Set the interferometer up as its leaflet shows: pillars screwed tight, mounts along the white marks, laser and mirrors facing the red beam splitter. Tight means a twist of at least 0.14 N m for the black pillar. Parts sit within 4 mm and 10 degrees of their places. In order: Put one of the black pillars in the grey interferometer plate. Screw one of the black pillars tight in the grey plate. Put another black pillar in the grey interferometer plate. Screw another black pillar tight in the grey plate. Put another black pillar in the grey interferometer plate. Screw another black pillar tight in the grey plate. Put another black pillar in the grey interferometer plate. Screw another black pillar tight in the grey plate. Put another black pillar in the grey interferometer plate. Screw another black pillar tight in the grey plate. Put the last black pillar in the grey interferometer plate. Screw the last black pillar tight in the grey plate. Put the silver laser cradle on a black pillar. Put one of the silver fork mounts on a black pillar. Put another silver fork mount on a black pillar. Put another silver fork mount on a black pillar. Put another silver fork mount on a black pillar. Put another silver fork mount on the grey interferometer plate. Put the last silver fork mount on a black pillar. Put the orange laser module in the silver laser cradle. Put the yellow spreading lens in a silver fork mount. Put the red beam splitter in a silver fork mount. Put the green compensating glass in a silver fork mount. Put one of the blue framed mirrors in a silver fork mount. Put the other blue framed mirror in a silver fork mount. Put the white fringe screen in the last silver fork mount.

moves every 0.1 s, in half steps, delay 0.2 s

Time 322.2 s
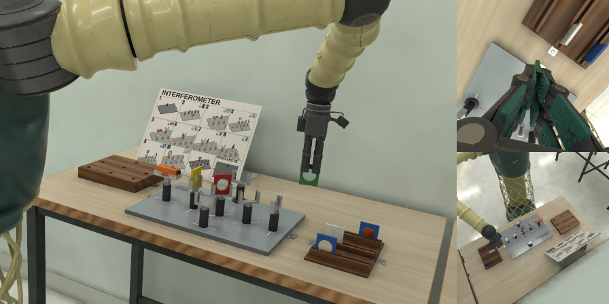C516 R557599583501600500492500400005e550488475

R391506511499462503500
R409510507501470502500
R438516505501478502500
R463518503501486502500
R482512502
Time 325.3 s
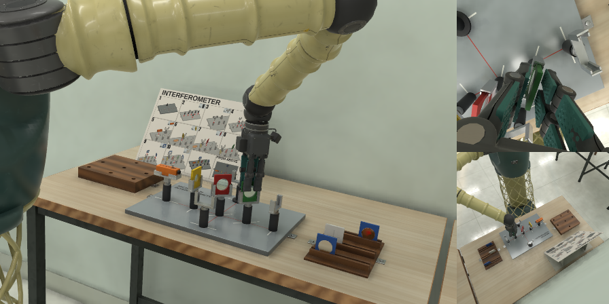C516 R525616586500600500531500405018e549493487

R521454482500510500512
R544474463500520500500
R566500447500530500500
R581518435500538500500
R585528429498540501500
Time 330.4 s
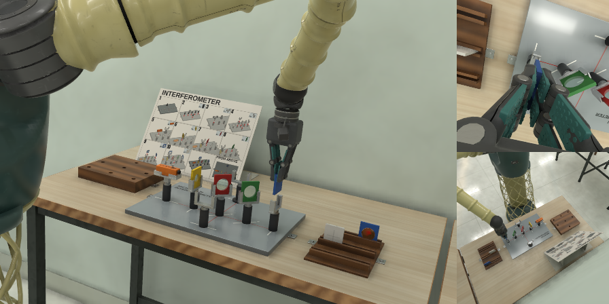C516 R543606577500600500411500545005e544475482

R499516498
R499522498
R498526501
R499528503
R498526501
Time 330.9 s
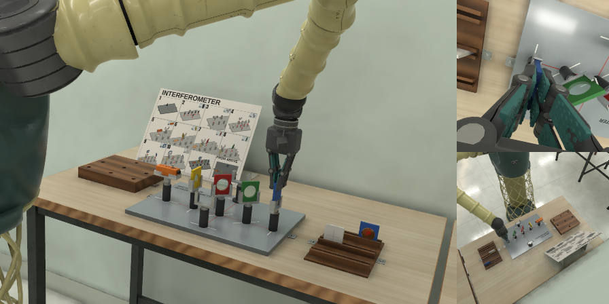C516 R543612577499600500411500545005e545478485

R498514501
hold
hold
R500502500500500500514
R500502500500500500512
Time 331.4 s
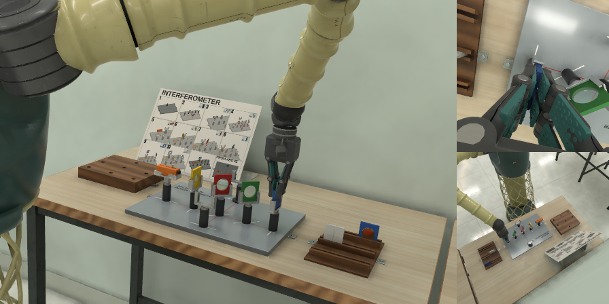C516 R543616577500600500411500545005e545480486

hold
hold
R498488501
R498472501
R506458500500494500500
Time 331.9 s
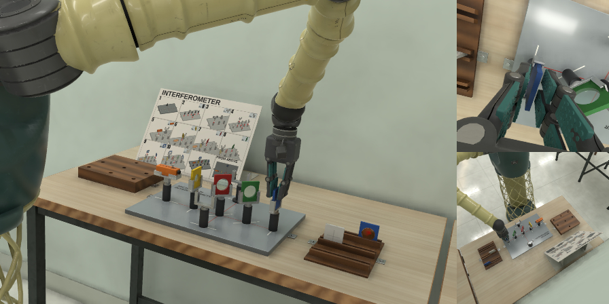C516 R543616577500600500411500545018e545480486

R521452499500484500500
R547462496500466500512
R580484493500444500500
R599506492500432500500e527558463
R605520492500428500500
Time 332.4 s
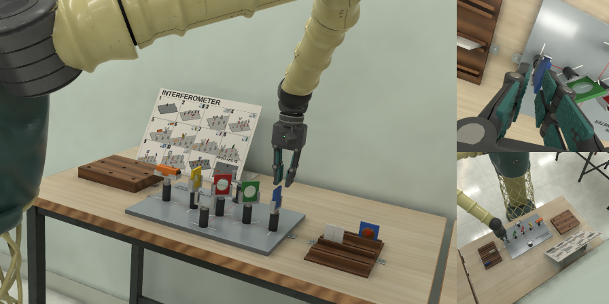C516 R551606576500600500403500526029e547480477

R605522492500426500500
R602520494499426498500
R601520492501426497500
R603526491501426497500
R605532492501426497500
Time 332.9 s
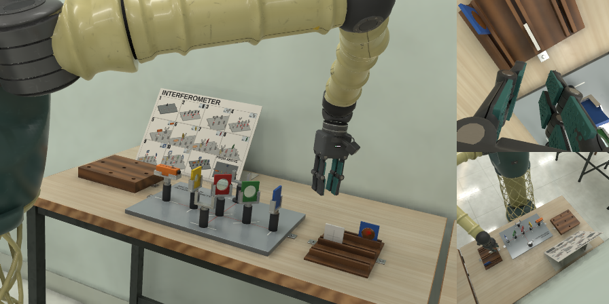C516 R580611574499600500409499458030e553496472

R594540496499432498500
R577548496499442498500
R549558500501462497500
R523564500501480497500
R507556502
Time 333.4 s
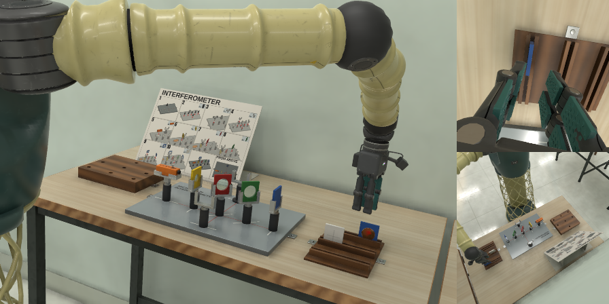C516 R605622571499600499450499413030e554512477

R501544504
R499524503
hold
hold
hold
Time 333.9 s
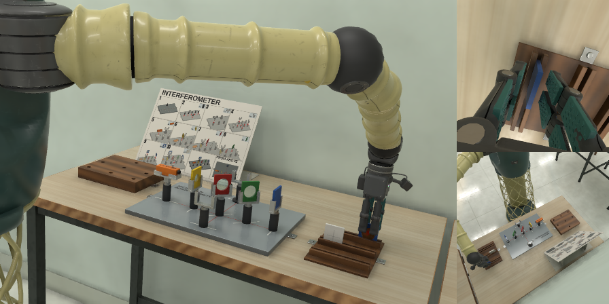C516 R607634571500600500455499411030e554519480

hold
R498500501500500500485
R497500499500500500470
hold
hold
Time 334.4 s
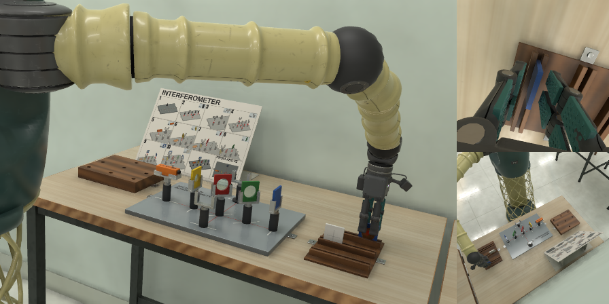C516 R607634571500600500455500411027e554518480

hold
R498496501
R498480501
R498462501
R496440501
R494424502
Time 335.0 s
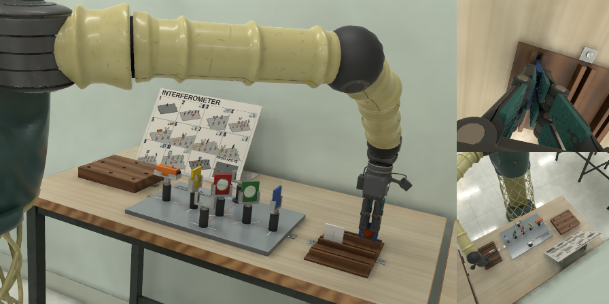C516 R607631571500600500455500411005e554516479

R487412507
R481410511
R465414521
R446422532
R426444548
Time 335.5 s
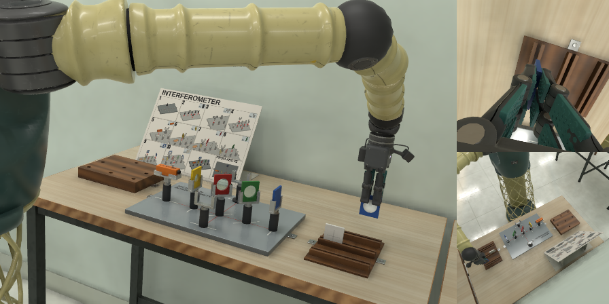C516 R604610573500600500455501411005e554503474

R408470558e486462533
R399488561e487474541
R396496565e485480548
R397498564e484484550
R396498565
